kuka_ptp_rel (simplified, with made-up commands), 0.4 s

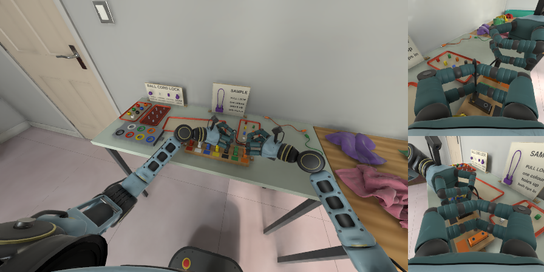R joints 18 32 -21 108 81 -45 49, 544 -62 111, 50 83 -24, 86 -52 0, 0, tips 19 -3 109, 19 6 110, -19 6 108, -19 -5 108. L joints 26 19 -27 95 78 -49 42, 564 -14 96, 41 -88 -24, -91 -42 0, 0, tips 19 7 110, 19 -9 110, -19 -7 109, -19 7 109. Torso joints 589. Base. Camera 131 18 513, 69 16 -71, 22 -97 0

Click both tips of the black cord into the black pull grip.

R: GRIP(0.5)
L: PTP_REL {A1 -0.19, A2 -1.07, A3 -0.79, A4 -1.18, A5 -0.50, A6 0.94, A7 -0.89}
